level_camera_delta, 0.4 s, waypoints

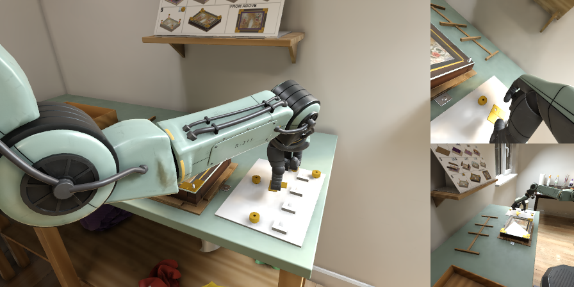R 143 380 535, 0 100 0, 32 0 95, 28, tips 22 24 129, 22 89 130, 8 52 89, -14 48 80. Base. Camera 411, -2 46 89, 100 3 0

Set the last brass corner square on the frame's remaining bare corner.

R499531500500500500501t500500500i500500500m500500500r500500500
